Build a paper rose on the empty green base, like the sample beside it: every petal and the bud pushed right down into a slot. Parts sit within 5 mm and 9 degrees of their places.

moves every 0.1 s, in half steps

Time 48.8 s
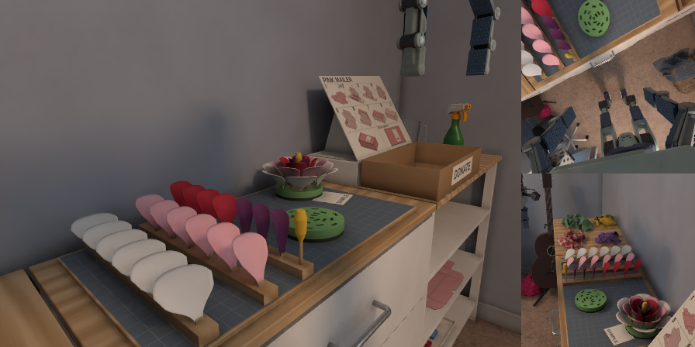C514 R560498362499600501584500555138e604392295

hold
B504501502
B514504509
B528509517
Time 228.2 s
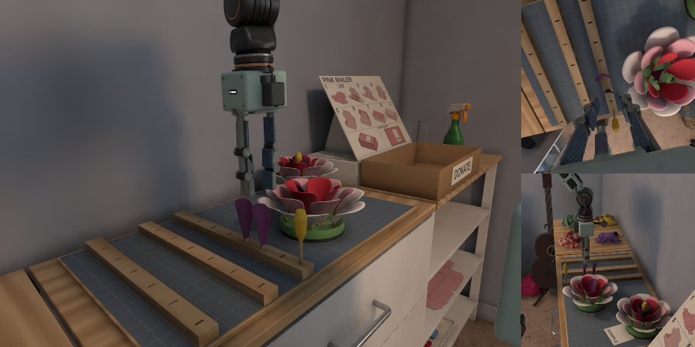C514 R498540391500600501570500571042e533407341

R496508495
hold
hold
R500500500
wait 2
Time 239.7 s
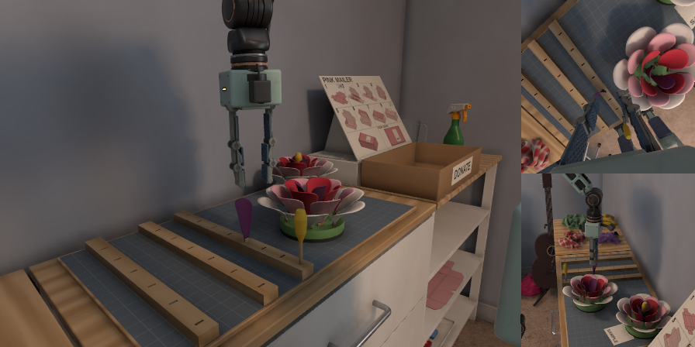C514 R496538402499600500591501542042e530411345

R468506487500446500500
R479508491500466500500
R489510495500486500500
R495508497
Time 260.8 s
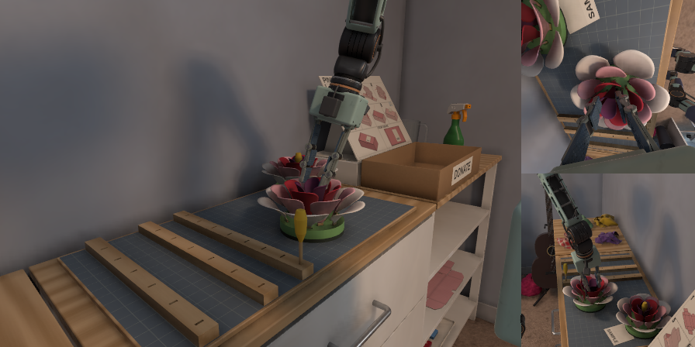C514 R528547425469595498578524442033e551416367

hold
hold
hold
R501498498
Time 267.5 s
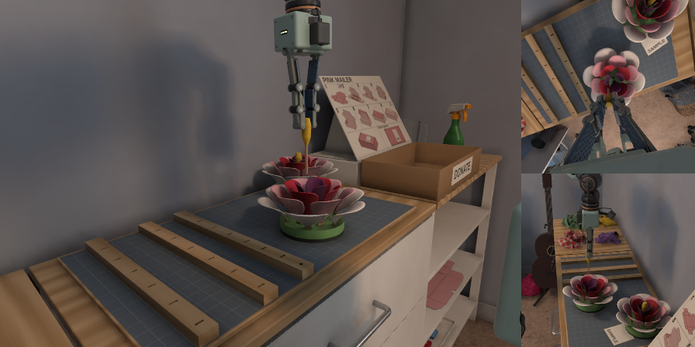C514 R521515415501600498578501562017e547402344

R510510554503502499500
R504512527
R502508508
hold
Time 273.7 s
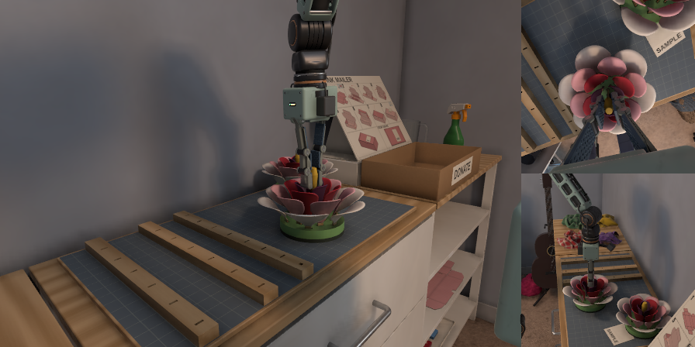C514 R525546420501600501579498561017e541414359

R498508499
R500508500
R500508500
R500506500
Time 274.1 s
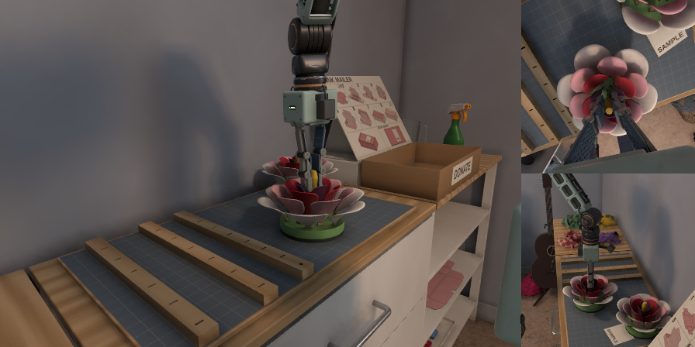C514 R525548420501600501579498561017e540415360

hold
hold
R500500500500500500508
hold
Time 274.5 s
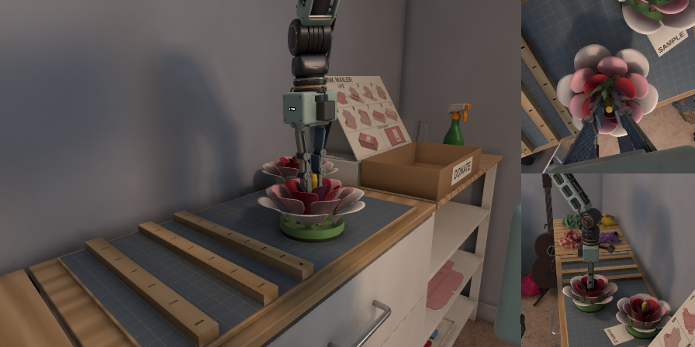C514 R525548420501600501579498561023e540415360

hold
hold
hold
R500494500
R500488500
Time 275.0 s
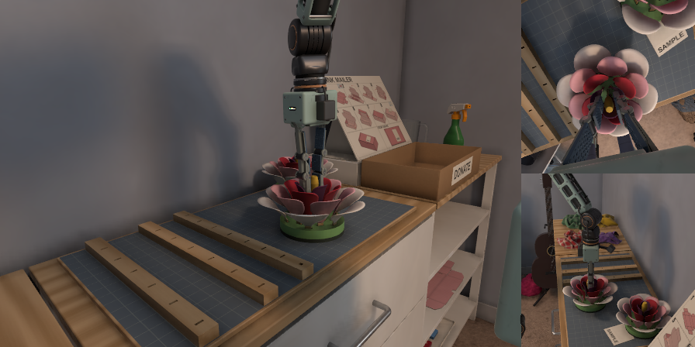C514 R525548420501600501579498561025e540415360

R500488500
R500490500
R500494500
hold
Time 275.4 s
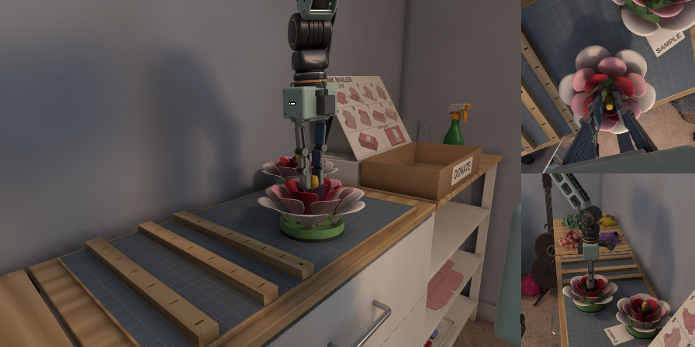C514 R525546420501600501579498561025e541414359

hold
R500500500500500500493
hold
hold
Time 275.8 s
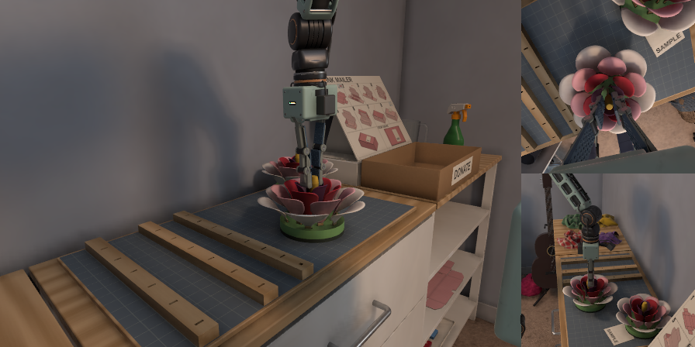C514 R525546420501600501579498561019e541414359

R500500500500500500497
hold
R500500500500500500491
hold
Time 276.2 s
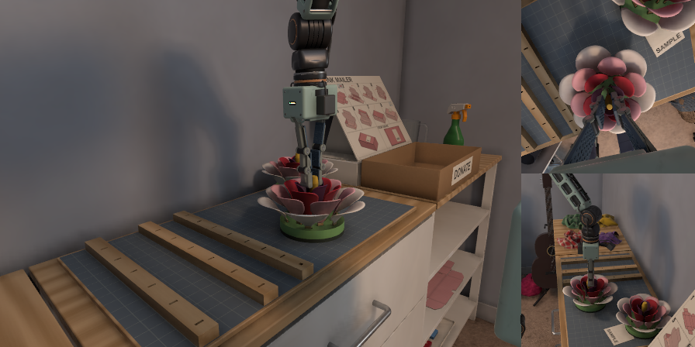C514 R525545420501600501579498561015e541414359

R500500500500500500505
hold
R500502500
R500504500500500500496
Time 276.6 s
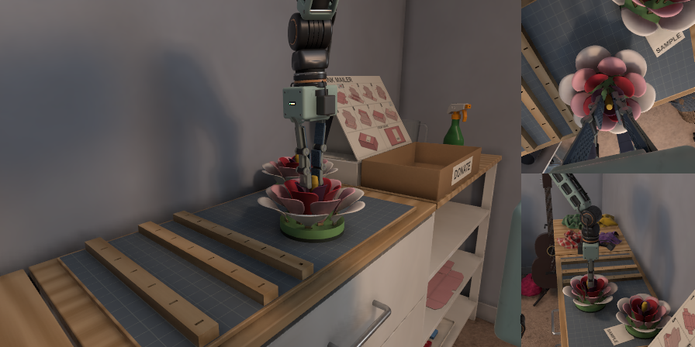C514 R525546420501600501579498561021e541414359

hold
R500502500
R500502500
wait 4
R500500500500500500506
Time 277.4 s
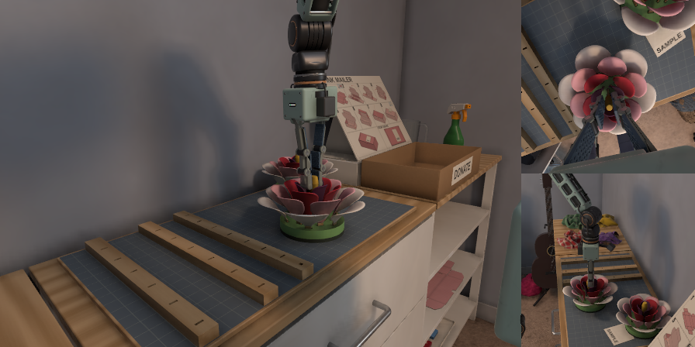C514 R525546420501600501579498561018e540414359

hold
hold
hold
R500494500
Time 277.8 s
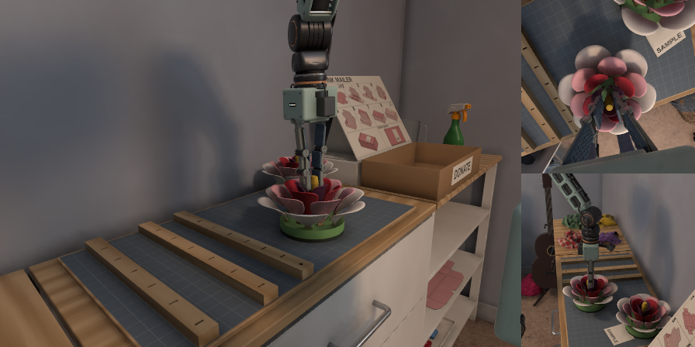C514 R525546420501600501579498561024e540414359

R500482500
R500462500
R500442500
R500428500
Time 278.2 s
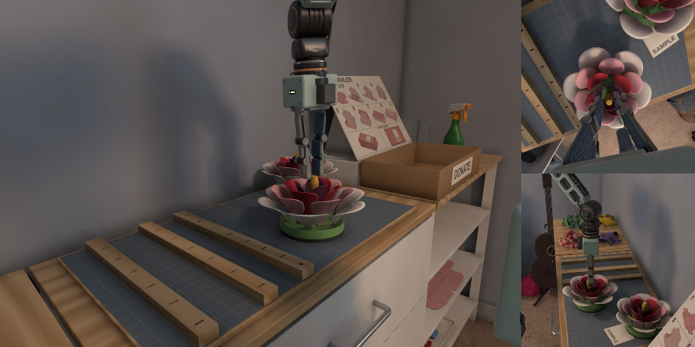C514 R525538420501600502579498561024e542410355

R500426500
R501440503
R499462502
R500484500
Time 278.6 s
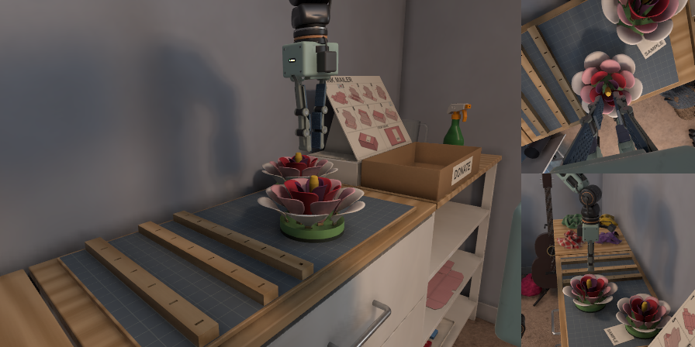C514 R525526420501600502579498561024e545406350

R500494500
hold
hold
hold
hold
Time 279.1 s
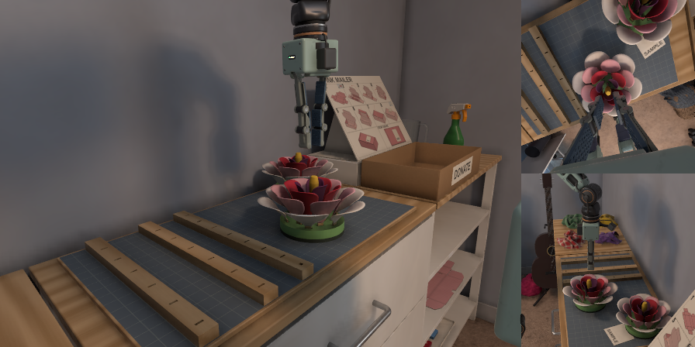C514 R525525420501600501579498561024e546406350

R509490489500500500540
R521478478500500500540
R538460463500500500540
R551446450500500500540
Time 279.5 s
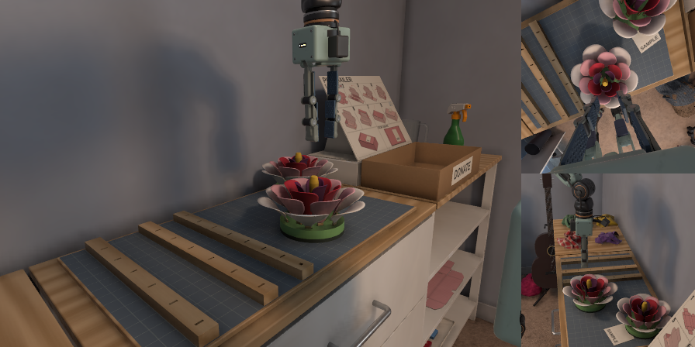C514 R531519414501600502579498561048e549402344

R550446449498500499539
R541456458498500499500
R526472474
R515484484
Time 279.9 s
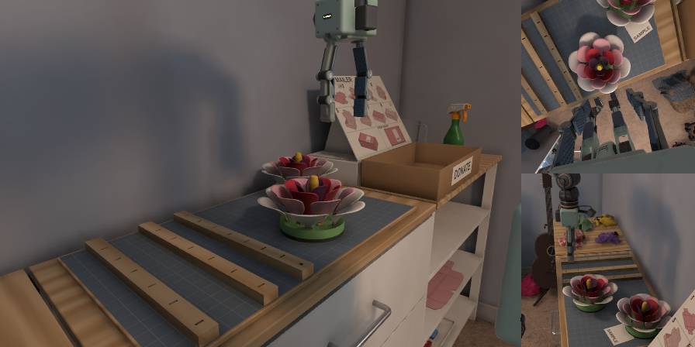C514 R539510406501600502579498561080e558395333

hold
hold
hold
R500500500
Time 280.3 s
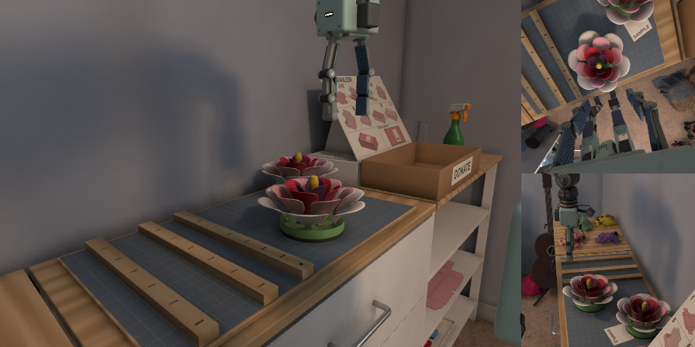C514 R539510406501600501579498561080e558395333

hold
hold
hold
hold
